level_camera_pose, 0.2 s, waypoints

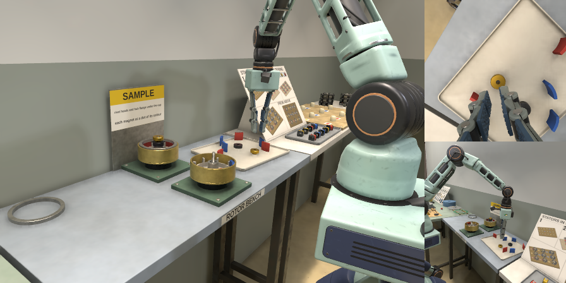R 164 257 1036, 0 100 -1, -97 0 -23, 17. Base. Camera 358, 1 29 96, 100 -4 0
R541564509500600499403500477017 B500500500

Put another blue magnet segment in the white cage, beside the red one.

R546567523500600500403500476017
